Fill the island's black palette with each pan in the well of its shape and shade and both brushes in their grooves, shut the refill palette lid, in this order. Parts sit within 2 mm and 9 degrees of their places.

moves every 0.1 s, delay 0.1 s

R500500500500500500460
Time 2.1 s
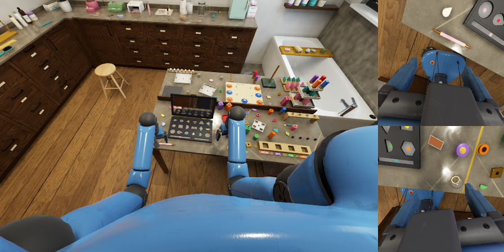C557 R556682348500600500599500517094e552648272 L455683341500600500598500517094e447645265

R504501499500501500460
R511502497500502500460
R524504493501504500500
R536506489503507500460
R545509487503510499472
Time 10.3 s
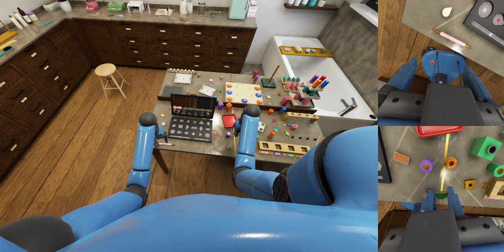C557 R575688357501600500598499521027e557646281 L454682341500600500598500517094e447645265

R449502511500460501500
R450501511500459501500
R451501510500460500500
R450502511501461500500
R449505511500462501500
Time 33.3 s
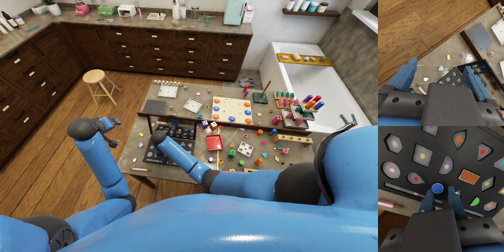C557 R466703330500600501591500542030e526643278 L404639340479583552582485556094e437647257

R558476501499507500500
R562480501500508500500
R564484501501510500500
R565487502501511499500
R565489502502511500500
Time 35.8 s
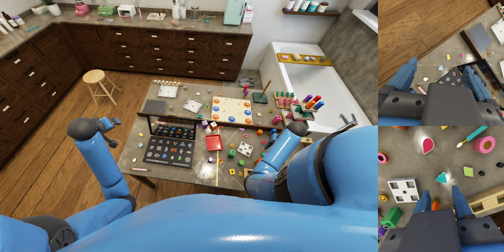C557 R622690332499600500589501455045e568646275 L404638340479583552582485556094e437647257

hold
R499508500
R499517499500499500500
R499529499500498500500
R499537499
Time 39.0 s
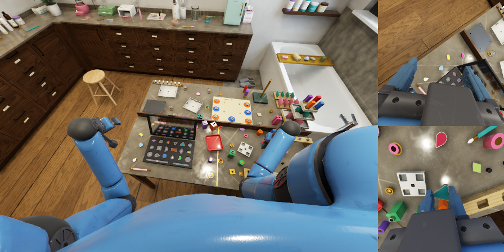C557 R612685333503600504592499461032e563647271 L404638340479583552582485556094e437647258

R437496508503490499500
R437499508502489500500
R437500509501488501500
R437501509501488502500
R437501509500487502500
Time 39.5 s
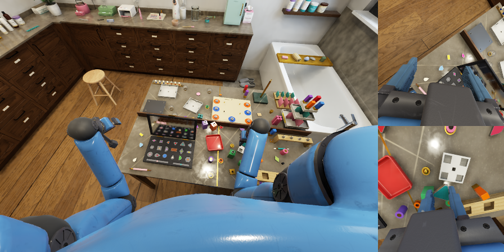C557 R578683338504600509598498481032e553649261 L404639340479583552582485556094e437647258

R437502508500487502500
R437502508500487502500
R436503508499486502500
R436503509498486501500
R437504509498487501500
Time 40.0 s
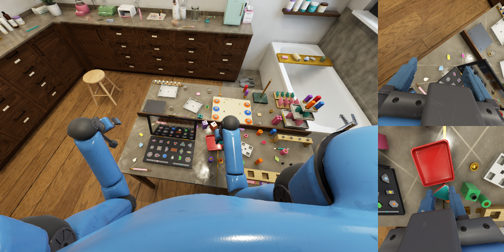C557 R544684343500600508600500506032e551649261 L404639340479583552582485556094e437647258

R437505509497488501500
R437506509496488500500
R437508509496489500500
R438511508496490500500
R443519507498492500500
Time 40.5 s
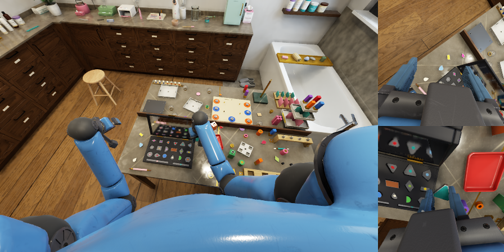C557 R510688348500600502596500527032e543648274 L404639340479583552582485556094e437647258

R451525507499493500500
R464524505500495500500
R477518503500497501500
R489510501
hold
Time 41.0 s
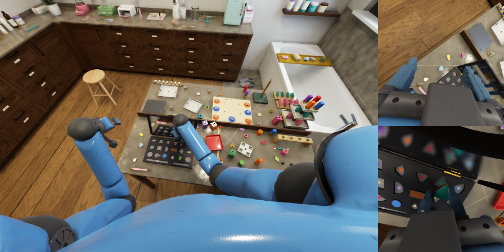C557 R490699350500600500593500536032e534644283 L404639340479583552582485556094e437647257

hold
hold
R500506500
R500512499
R500517499
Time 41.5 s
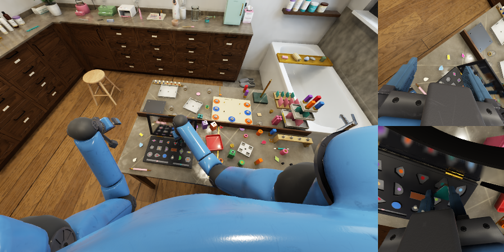C557 R490701350500600500593500536032e533644284 L404639340479583552582485556094e437647258

R500519500
R501515500
R500509500
hold
R500500500
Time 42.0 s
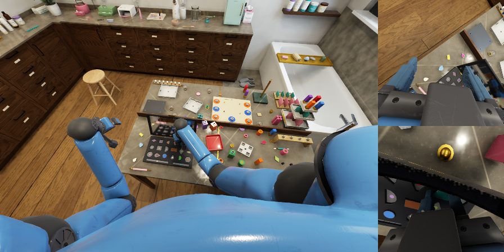C557 R490709350500600500593500536032e533644284 L404639340479583552582485556094e437647258

hold
hold
R500500500500500500510
R500500500500500500505
hold
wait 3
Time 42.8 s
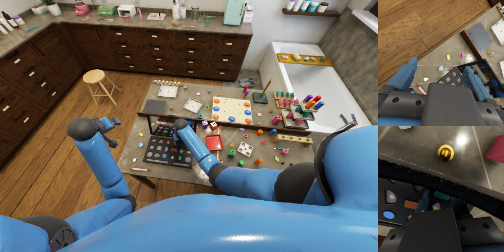C557 R490709350500600500593500536038e533644284 L404639340479583552582485556094e437647258

hold
hold
R500486500
R502472500
R510464500500502500500
R522463500500504500500
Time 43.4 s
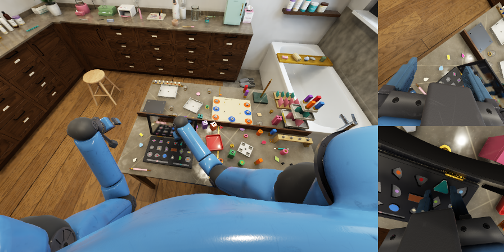C557 R490701350500600500593500536037e534644283 L404639340479583552582485556094e437647257

R540467501501508500500
R556474501501511500500
R564482501502514501500
R566488502503516501500
R567492502504517500500
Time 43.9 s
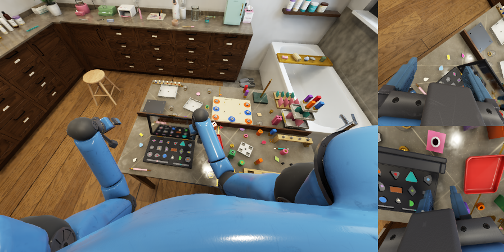C557 R517686351498600503599501517037e543647277 L404639340479583552582485556094e437647258

R567494502504519500500
R566496502502520500500
R567497502501520499500
R567498502501520499500
R568499502500521499500
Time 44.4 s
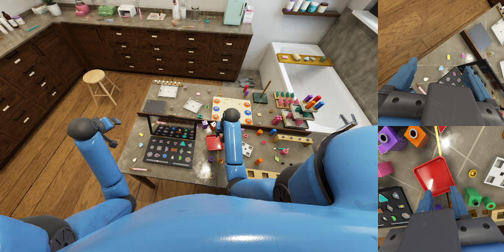C557 R553683352499600509598502481037e551648271 L404639340479583552582485556094e437647258

R568500502499521499500
R567502502498521500500
R567504503497520500500
R567506502496519501500
R567510502495518501500
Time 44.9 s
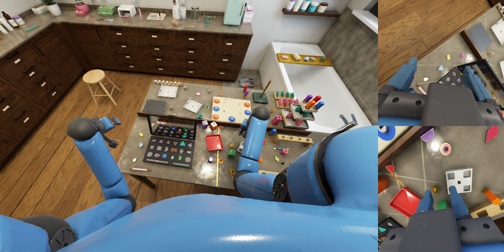C557 R589684353501600505584502446037e558647277 L404639340479583552582485556094e437647258

R566513502496516501500
R565513502498514500500
R562510502499511500500
R549505501500508499500
R533502500500505499500
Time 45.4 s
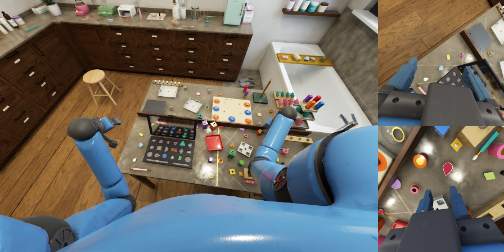C557 R623689354499600500567501426037e574640289 L404639340479583552582485556094e437647257

R516501500
R505499500
hold
hold
R500505501500492500500
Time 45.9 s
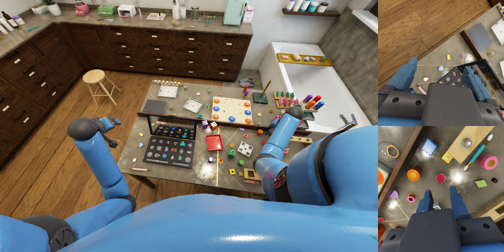C557 R630690354500600500565500424037e579637292 L404639340479583552582485556094e437647258

R500512501500485500500
R500526500501486500500
R500538500501490500500
R500538500500495500500
R500530500
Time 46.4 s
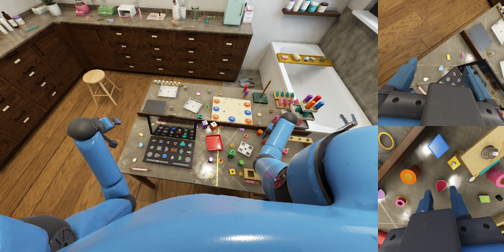C557 R629703354499600500579501439037e579638292 L404639340479583552582485556094e437647258

R500520500
R500512500
R500505499
R500501499
hold
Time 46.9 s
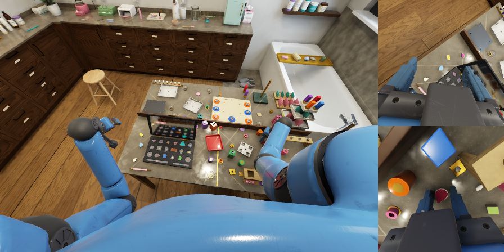C557 R629711354500600500579500439037e580637293 L404639340479583552582485556094e437647258

hold
R500500500500500500486
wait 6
R500500500500500500495
hold
hold
R500486500
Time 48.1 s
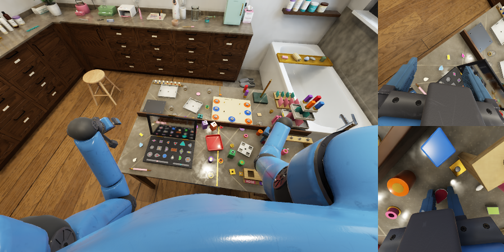C557 R630711354500600500579500439026e580637293 L404639340479583552582485556094e437647258

R500471500
R499457500500499500500
R494449500500497500500
R478457497500493500500
R460472494499488500500
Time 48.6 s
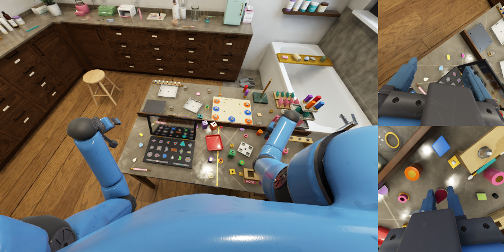C557 R629694354500600501581500441026e578638291 L404639340479583552582485556094e437647258

R446485493500484500500
R438493492501481500500
R435498491501477500500
R435501491502475499500
R436502491502474499500
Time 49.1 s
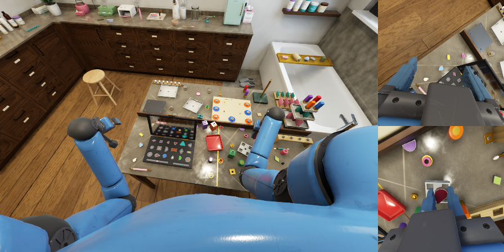C557 R600685350501600502595499469026e563646280 L404639340479583552582485556094e437647257

R436502492501473500500
R436502492500471500500
R437503492500470500500
R438503492500470500500
R438503491500469501500
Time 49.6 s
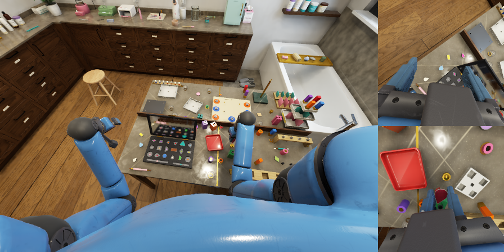C557 R565686346502600505598497521026e552649267 L404639340479583552582485556094e437647258

R438503491499468501500
R437503492499468500500
R437503492499469500500
R438504492498469500500
R438504492498469500500
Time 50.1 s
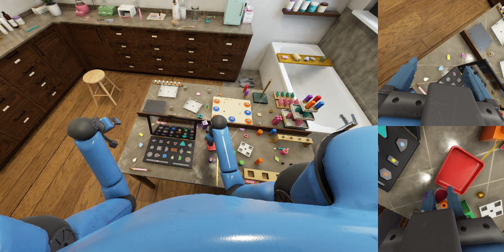C557 R531687342500600504570497572026e549649265 L404639340479583552582485556094e437647258

R437504492498469500500
R436503492498470500500
R437504492498471500500
R436505491499472500500
R435506491500474501500
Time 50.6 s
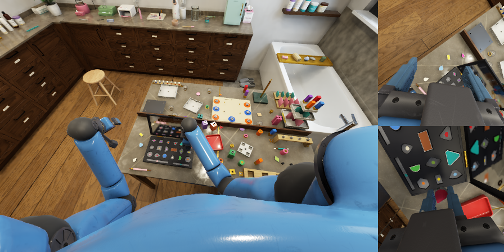C557 R497689338500600500520500598026e540648273 L404639340479583552582485556094e437647258

R435508492500476501500
R436510492500477501500
R437513491500480501500
R441515492500483501500
R454514494500488501500
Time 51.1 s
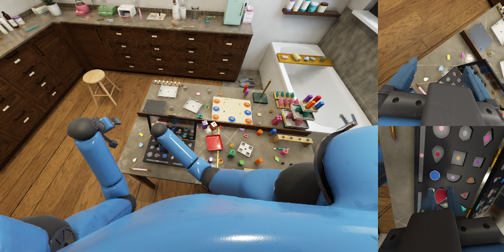C557 R463694334500600500476500597026e523642281 L404639340479583552582485556094e437647258

R469510496500493501500
R485506497
R496501499500499500500
R500500500500499500500
hold
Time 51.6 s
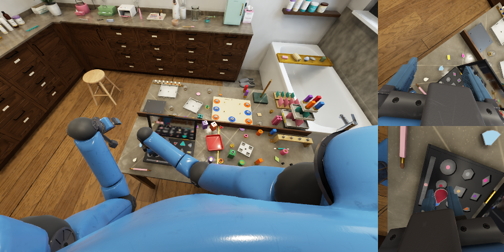C557 R448699332500600500464500593026e513636285 L404639340479583552582485556094e437647258

R500501500
R500506500
R501511500
R501516501
R500519501
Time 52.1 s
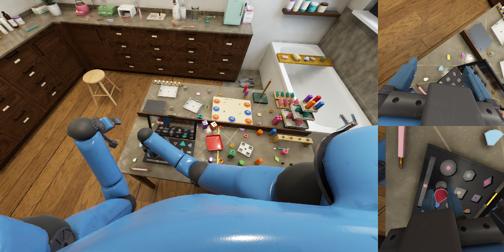C557 R449702332500600500463500593026e513636285 L404639340479583552582485556094e437647258

R500515500
R500509500
R500504500
hold
hold
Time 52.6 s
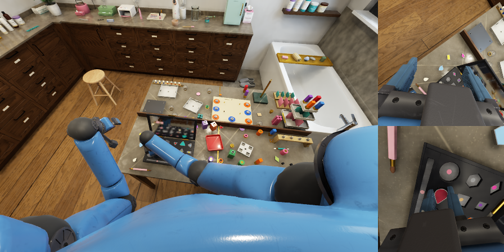C557 R448709332500600500463500593026e512635286 L404639340479583552582485556094e437647258

hold
hold
R500500499500500500510
R500500499500500500505
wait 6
R503489501
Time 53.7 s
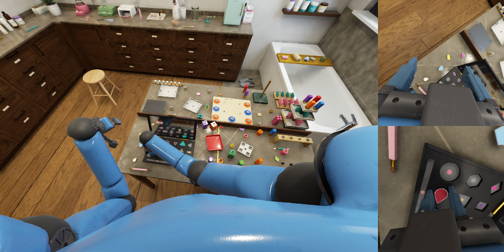C557 R448709332500600500463500593031e512636285 L404639340479583552582485556094e437647258

R509479502500502500500
R527475505500508500500
R546475508500514500505
R556477512500520500500
R559481514500525500500
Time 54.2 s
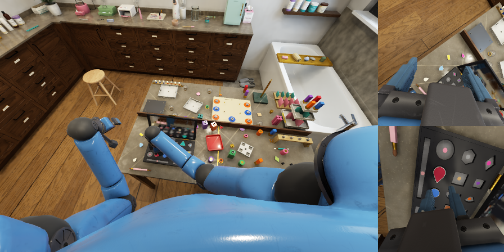C557 R460698334500600500474500597031e521641282 L404639340479583552582485556094e437647258

R559485516500528499500
R559488517499530499500
R558489518499532499500
R557490519500533499500
R556490520501534500500
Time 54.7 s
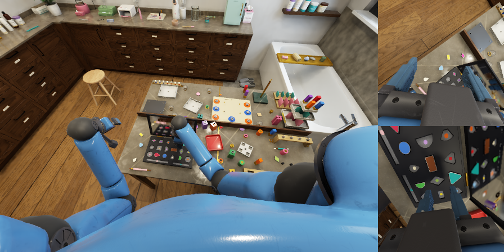C557 R492690343499600500527501596036e536646278 L404639340479583552582485556094e437647258

R556491520502534501500
R556492520502534501500
R556493522502534500500
R555495526501533500500
R553498530499532500500
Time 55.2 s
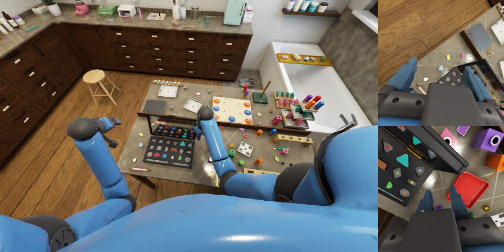C557 R522685354498600503580499560036e545647278 L404638340479583552582485556094e437647258

R552500535498531499500
R550503539497528499500
R547504541498524499500
R544504540499520499500
R534503531500514499500
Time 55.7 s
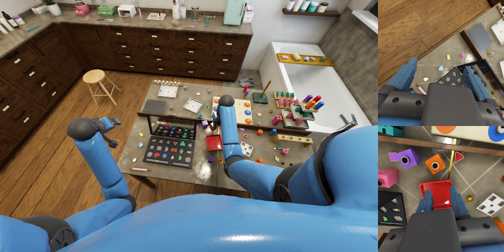C557 R550686373499600500599501510036e551642294 L404639340479583552582485556094e437647257

R522502521501508500500
R511501511501503500500
hold
hold
hold
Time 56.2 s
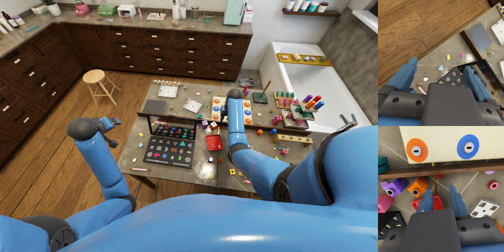C557 R561687383499600500600501496036e555637303 L404639340479583552582485556094e437647257

R499505500
R499512499
R499520498
R499527498
R499531498
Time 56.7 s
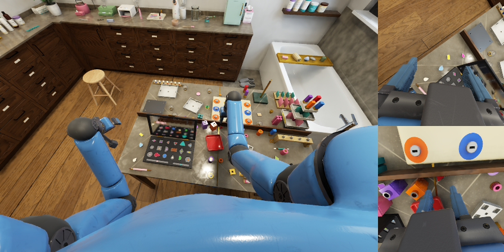C557 R561692382500600500600500496036e554637302 L404639340479583552582485556094e437647257

R500531499500499500500
R500528499
R500524500
R500517500
R500510500
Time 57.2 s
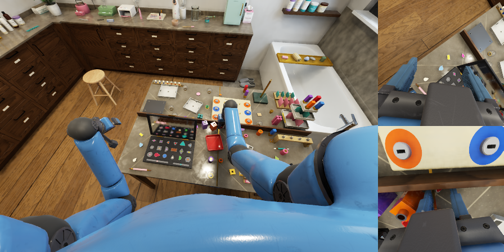C557 R560708382500600500600500497036e554637303 L404639340479583552582485556094e437647258

R500504500
R500501499
hold
hold
R500500500500500500483
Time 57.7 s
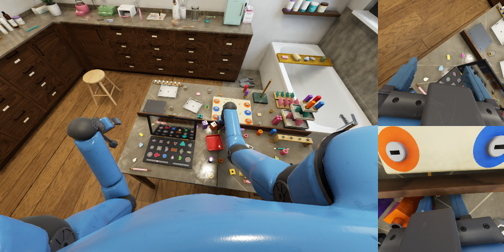C557 R560711382500600500600500497036e554637303 L404639340479583552582485556094e437647258

hold
hold
hold
hold
hold
R500486500
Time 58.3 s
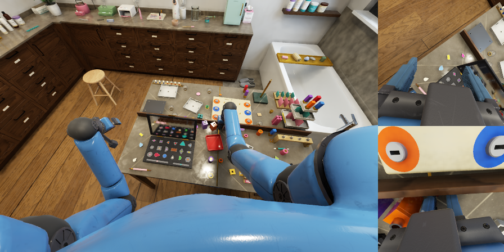C557 R560711382500600500600500497024e554637303 L404639340479583552582485556094e437647258

R500472500500501500500
R498458498500506500500
R494451495500511500500
R482459486499516500500
R469474476499520500500
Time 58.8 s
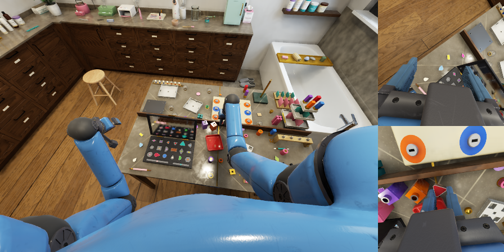C557 R558692380500600501599500485024e554638301 L404639340479583552582485556094e437647258

R458487468500525500500
R453495463500530500500
R451497462500532501500
R451498464500533501500
R450499466500535502500
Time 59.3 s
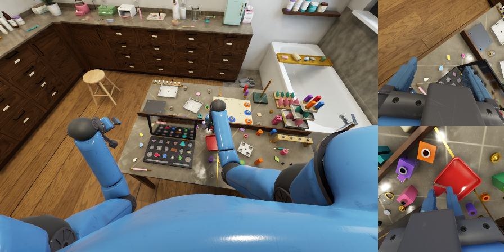C557 R534686362500600502578501438024e547645286 L404639340479583552582485556094e437647258

R449500468501535502500
R447504474500534501500
R444508482498533501500
R441513493498532501500
R440518502498530500500
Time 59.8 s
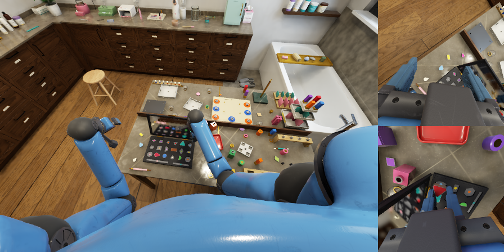C557 R505688349500600501525501403024e541646278 L404638340479583552582485556094e437647258

R441521507499526501500
R444521508500522501500
R457517505501514501500
R471511503501507501500
R486506501500503501500
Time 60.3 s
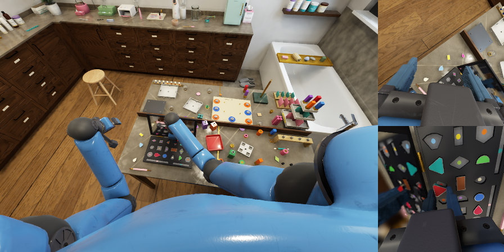C558 R478698352501600500487500401024e527641288 L404639340479583552582485556094e437647257

hold
R500500500
hold
hold
hold
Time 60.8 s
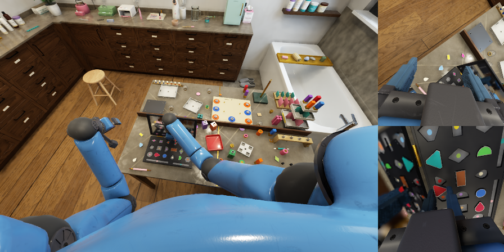C557 R476699353500600500486500401024e525639290 L404639340479583552582485556094e437647258

R499505500
R499512499
R499517499
R500519500
R500515500
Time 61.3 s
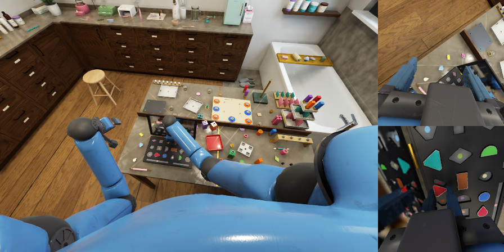C557 R475705353500600500486500401024e524639290 L404639340479583552582485556094e437647258

R500509500
R500504500
hold
hold
R500499500500500500510
R500500500500500500505
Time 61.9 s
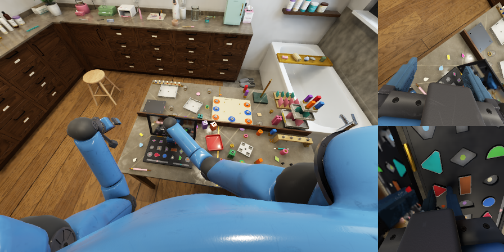C557 R475709353500600500486500401024e524639290 L404639340479583552582485556094e437647258

hold
hold
hold
hold
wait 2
R500487500
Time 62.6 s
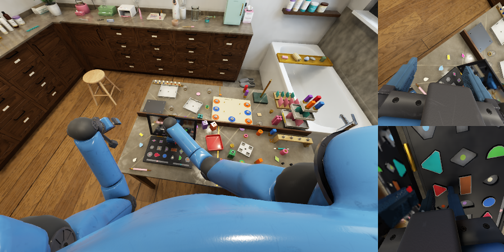C557 R475709353500600500486500401029e524639290 L404639340479583552582485556094e437647258

R502475499
R516471497500496500500
R532471494500491500507
R546474492500486499500
R556479491500482499500
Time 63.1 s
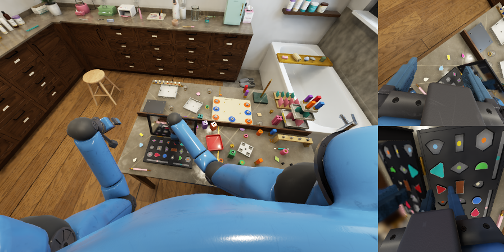C557 R485695351500600501495501400029e529642286 L404639340479583552582485556094e437647257

R561485490500479500500
R562489490500477500500
R562492490501475499500
R561493489503474499500
R561494489503472499500
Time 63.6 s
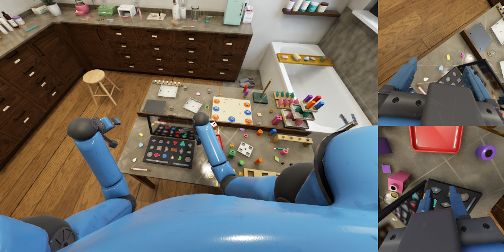C557 R517688346499600502536502407036e544648273 L404639340479583552582485556094e437647257

R561495490503471498500
R561496490503471497500
R560496490502470496500
R560497490502469496500
R560497490501469495500
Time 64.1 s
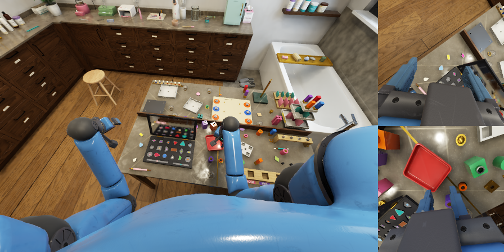C557 R550685340499600507580505440036e551650260 L404638340479583552582485556094e437647258

R560497490501470495500
R560497490500470495500
R560498490499470494500
R561499490499470494500
R562499490499471495500
